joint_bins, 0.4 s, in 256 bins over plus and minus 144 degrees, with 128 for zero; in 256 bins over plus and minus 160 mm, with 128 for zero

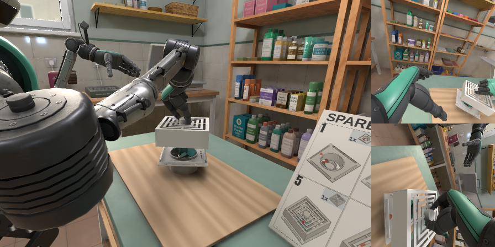R joints -4 81 26 119 105 -63 -66, 467 -316 179, 50 -9 -86, 18 98 0, 16, tips 15 22 124, 16 62 126, 7 45 62, -10 42 56, -22 41 51. L joints 52 16 -15 120 53 -88 59, 491 7 299, -2 -78 -63, -99 11 -11, 96, tips 15 12 123, 21 -106 124, 4 -106 125, -13 -107 122, -28 -104 102. Torso joints 240. Camera 18 -710 338, 73 62 -28, 65 -76 1

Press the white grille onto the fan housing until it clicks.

129 133 124 126 134 132 123 3 128 128 128 128 128 128 128 128 128 128 128 128 128 128 128 128 128 128 128 128 128 128 255 128 128 128 128 128 128 128 128 128 128 128 128 128 128 128 128
